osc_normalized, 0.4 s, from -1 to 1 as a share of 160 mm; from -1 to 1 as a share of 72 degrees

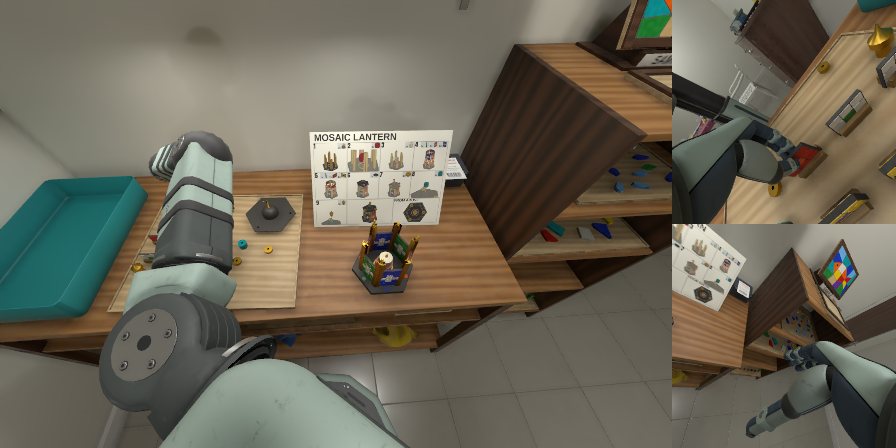R 404 -250 422, 1 0 -100, 100 0 1, 81, tips 13 -10 103, 18 89 104, 3 90 105, -11 90 102. L 227 564 61, 1 -1 -100, 82 57 0, 1, tips 13 -32 104, 20 -45 105, 7 -45 105, -8 -34 52. Base. Head 33 53. Camera 115 43 684, 51 33 -80, 55 -84 0

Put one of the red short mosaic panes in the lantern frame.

[0.002, -0.002, -0.001, 0.000, 0.000, 0.000, -1.00, 0.000, 0.000, 0.000, 0.000, 0.000, 0.000, 0.000, 0.000, 0.000, 0.000, 0.000, 0.000, 0.370, -0.281, 0.375, 0.012, -0.018, 0.102, 1.00, 0.005, -0.008, -0.002, 0.000, 0.000, 0.000, 0.000, 0.000, 0.000, 0.000, 0.000, -0.017, 0.000, 0.000, 0.000, 0.000, 0.000]
